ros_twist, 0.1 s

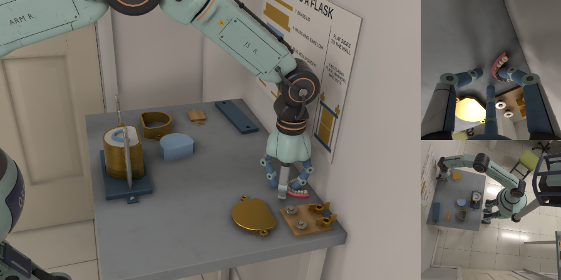R 619 -104 18, 2 -1 -100, 50 -87 2, 34, tips 0 -25 146, 22 12 146, -22 13 147. Base. Camera 245 -788 605, 24 82 -53, 96 -27 3

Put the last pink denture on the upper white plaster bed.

twist: {linear: {x: 0.000, y: 0.000, z: 0.000}, angular: {x: 0.00, y: 0.00, z: 0.00}}
gripper: {position: 0.024}
thumb: {thumb_x: 0.000, thumb_y: 0.000, thumb_z: 0.000}
index: {index_x: 0.000, index_y: 0.000, index_z: 0.000}
middle: {middle_x: 0.000, middle_y: 0.000, middle_z: 0.000}
cmd_vel: {linear: {x: 0.000, y: 0.000}, angular: {z: 0.00}}
